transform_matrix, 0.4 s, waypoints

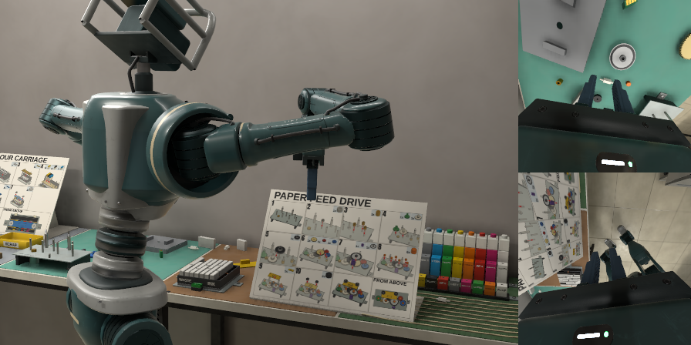R 377 -129 1115, -2 0 -100, -56 -83 1, 19. L 210 638 884, -1 -1 -100, -73 -69 1, 30. Base. Camera -477 -1322 1408, 51 85 -17, 86 -51 1
right matrix: 0.826 -0.564 -0.015 0.377 -0.564 -0.826 0.001 -0.129 -0.013 0.008 -1.000 1.115; gripper: 0.019
left matrix: 0.685 -0.728 -0.008 0.210 -0.728 -0.685 -0.007 0.638 0.000 0.010 -1.000 0.884; gripper: 0.030
base: 0.000 0.000 0.000

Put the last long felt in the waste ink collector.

right matrix: 0.826 -0.564 -0.016 0.377 -0.564 -0.826 0.000 -0.129 -0.013 0.009 -1.000 1.115
left matrix: 0.335 -0.942 -0.010 0.183 -0.942 -0.335 -0.004 0.746 0.001 0.011 -1.000 0.871
